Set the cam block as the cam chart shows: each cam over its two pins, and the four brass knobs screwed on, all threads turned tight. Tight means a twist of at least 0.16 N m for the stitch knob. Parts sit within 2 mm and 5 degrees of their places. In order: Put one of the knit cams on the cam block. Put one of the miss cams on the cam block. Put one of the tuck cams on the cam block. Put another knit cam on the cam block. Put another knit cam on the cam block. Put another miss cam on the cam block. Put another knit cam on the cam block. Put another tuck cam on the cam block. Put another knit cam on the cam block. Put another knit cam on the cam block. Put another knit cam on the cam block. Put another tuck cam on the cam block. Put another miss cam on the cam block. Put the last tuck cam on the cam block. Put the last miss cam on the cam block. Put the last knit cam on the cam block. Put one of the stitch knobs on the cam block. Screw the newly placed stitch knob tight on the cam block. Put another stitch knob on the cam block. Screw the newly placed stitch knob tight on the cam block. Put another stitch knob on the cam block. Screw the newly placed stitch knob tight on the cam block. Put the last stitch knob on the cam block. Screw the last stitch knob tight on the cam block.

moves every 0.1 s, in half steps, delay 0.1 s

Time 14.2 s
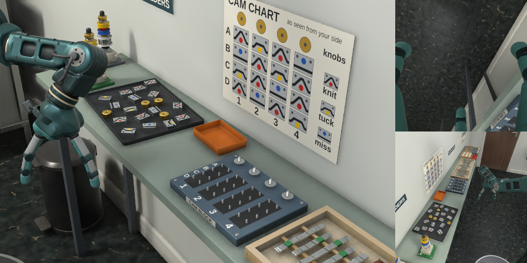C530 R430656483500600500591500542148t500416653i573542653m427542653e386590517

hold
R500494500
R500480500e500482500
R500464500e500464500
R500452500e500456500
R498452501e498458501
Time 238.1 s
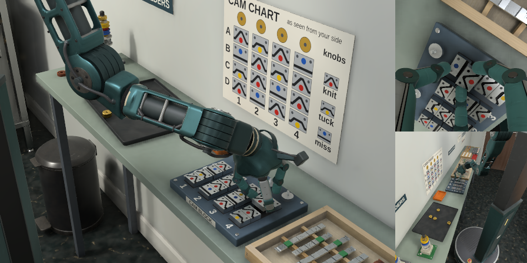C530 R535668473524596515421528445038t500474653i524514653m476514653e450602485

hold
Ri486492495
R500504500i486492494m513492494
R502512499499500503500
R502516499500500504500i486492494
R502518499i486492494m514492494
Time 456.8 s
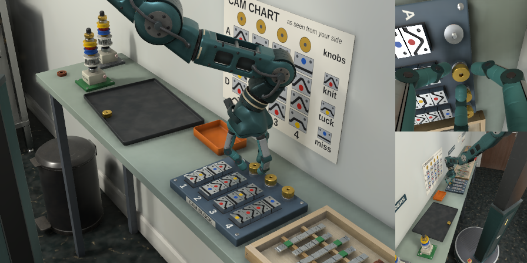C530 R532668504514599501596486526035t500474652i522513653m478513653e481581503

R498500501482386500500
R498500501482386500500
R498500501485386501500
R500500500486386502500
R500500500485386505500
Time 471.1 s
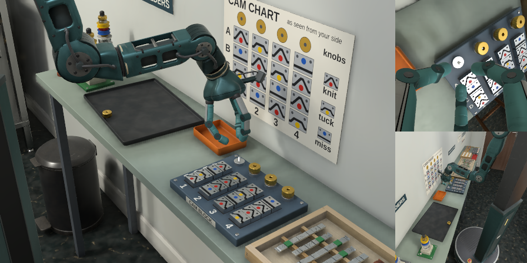C530 R519659526534586463483467407034t500475653i522513652m478513653e436603505

R463504575470402503500
R463504580471402505500
R464502582474400506500
R463502584477400507500
R461504585480400505500
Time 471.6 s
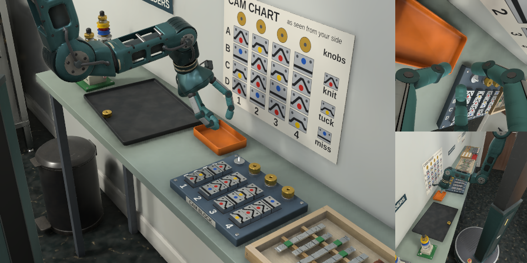C530 R510660546555581482555448434034t500475653i522513652m478513653e434603507

R459504586482398504500
R454502584483398506500
R451500583483398506500
R448500580486398507500
R444502578487398506500
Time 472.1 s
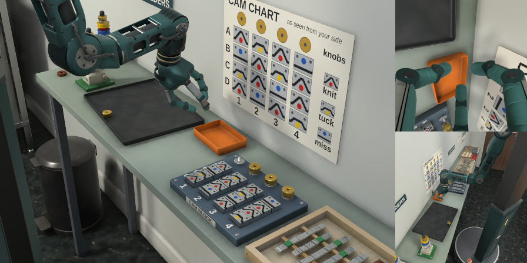C530 R496661572547585525582448523034t500475653i522513652m478513653e437602513

R441502572489398505500
R437502568492396506500
R432500561493396508500
R428500554493398508500
R424500545491396509500
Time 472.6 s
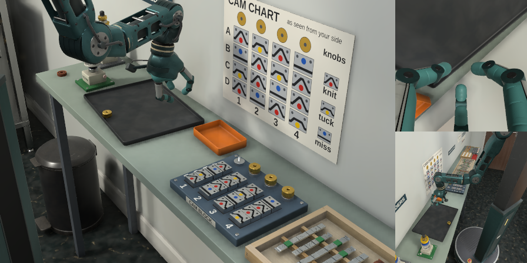C530 R477661589506589545530456585035t500475653i522513652m478513653e440599523

R421502538488396508500
R420502527486398509500
R417502517485402510500
R416502505480406509500
R417504493476412509500
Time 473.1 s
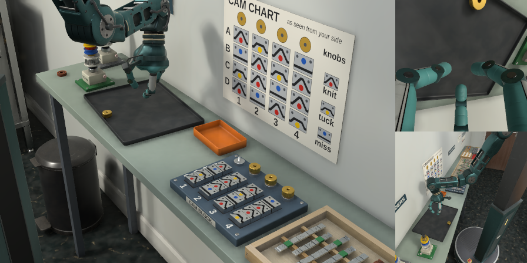C530 R456662594469593521458467585035t500475653i522513652m478513653e440594537

R420510485476422509500
R425516478477430509500
R433524472481440507500
R441528470485448505500
R454526473488458503500
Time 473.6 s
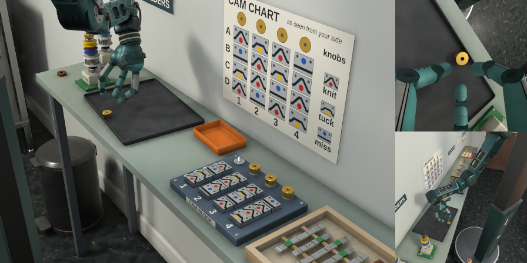C530 R437667587462590480417476550035t500475653i522513652m478513653e432590545

R465522479492470502500
R481514489496484500500
hold
R500500500
hold
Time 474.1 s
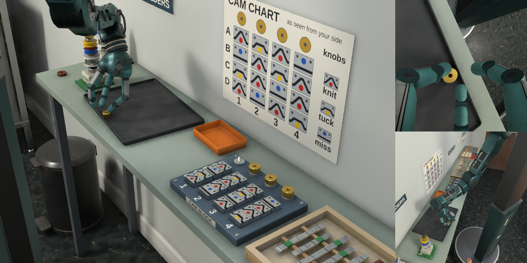C530 R432670584465589471410478538035t500475653i522513652m478513653e429590546

R501502497
R501512497
R504524498501502502500
R503524501
R501518502
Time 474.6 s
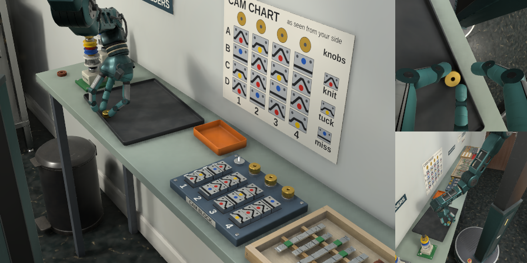C530 R433674583464589472411477539035t500475653i522513652m478513653e430588548

R500510500
hold
hold
Rt500503500i498499500m503498500
R500502500t500505500i496498500m505497500
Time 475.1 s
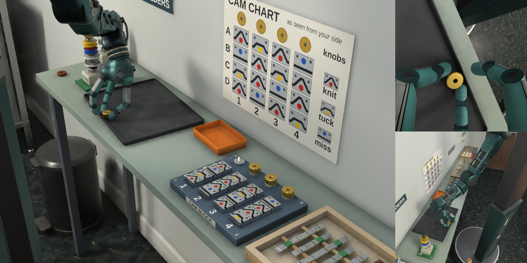C530 R433675583464589472411477539034t500475653i522513652m478513653e430588549

hold
Rt500503498i496498498m504498497
Rt500507496i491495495m510494494
R500498500t500510495i489493494m513492493
R500490500t500507497i494497497m508495496
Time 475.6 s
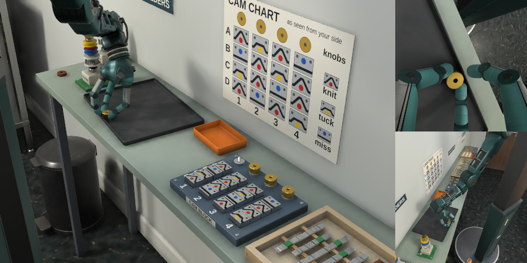C530 R433675583464589472411477539022t500478652i512507648m482511651e430588549

R500482500t500506498i500500501m507496497
R500470500
R501462497i502501501
R499474498t500508497i499499499m509495497
R499490498t500509496i497498498m510494496
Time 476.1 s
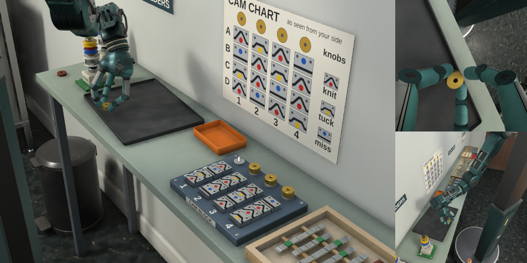C530 R433669583464589472411477539021t500478652i512507649m482511652e429591545

Rt500511495i495497497m512493494
Rt500511495i495497497m514492493
Rt500512495i495497497m515491492
R500500500m516490492
R505496497m515491492
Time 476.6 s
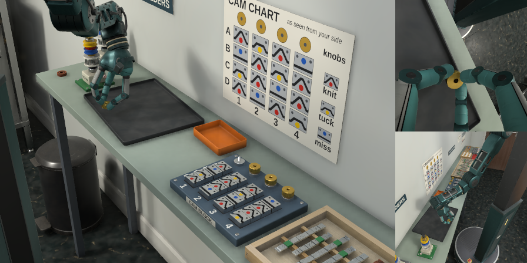C530 R433668583464589472411477539016t500479652i505503645m482511652e429591545

R513490494496498502500i500500501
R522482490495498503500t500511496m514491493
R533476486495498504500
R543474479494496505500t500510496i502501501m513492494
R551474471492496506500t500509496i503502501m511493495
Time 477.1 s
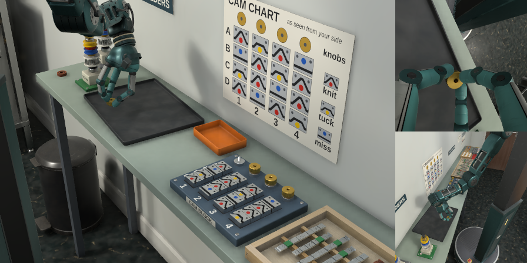C530 R440663580462587467411475538016t500479652i505503646m482511652e432591543

R559476465495498507500t500508497i504502502m510494496
R567480459496498506500t500507497i504502502m509494496
R574484451496498506500m509494496
R581488446496498506500
R587492441
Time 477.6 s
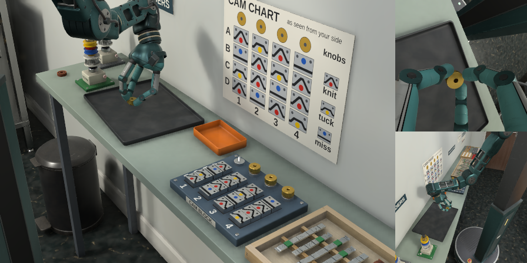C530 R460658566457582463412471538020t500479652i510506648m481511652e440593537

R590492437501498502500m509494495
R592494434503496501500
R592496429504496498500
R593498426503494496500t500508496i499500499m510494495
R592502427505492496500t500509496i499499499m510493495
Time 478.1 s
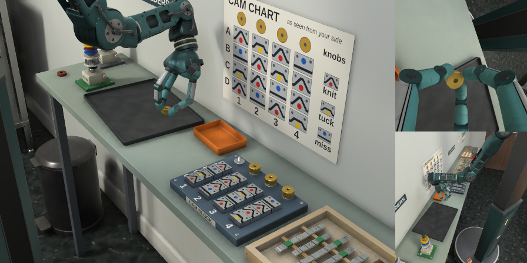C530 R485657548458583464411470534019t500479652i510506648m482511652e448595528

R590504428504492494500i498499499m511493495
R585504428504492494500t500510496i497498499m513492494
R584506429503490492500t500511495i497498498m513492493
R578508432505488491500m513492494
R572510437503488492500t500510496i499500500m512492494
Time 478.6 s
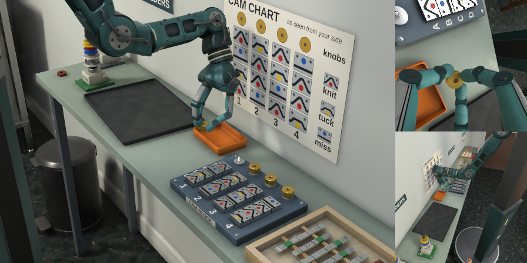C530 R506659530465587464407473526017t500479652i507504646m482511652e454595520

R565512442503488492500
R559516447501488493500
R549518454502490495500
R540518463503492496500t500509496i501501500m511493494
R531518472502492499500m511493495
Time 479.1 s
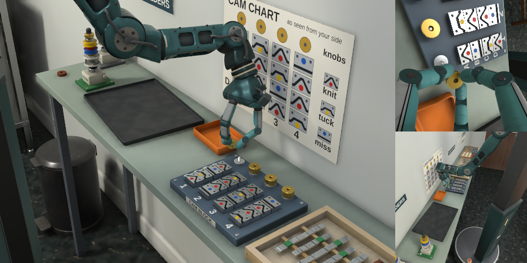C530 R521664516472589463404477516017t500479652i507504646m482511652e460594516

R520512482i502501501m510493495
R507506492501498497500m510493495
Rt500508497i502501501m509494496
Rt500505499i505503503m505496498
Rt500503499i506504503m504497499
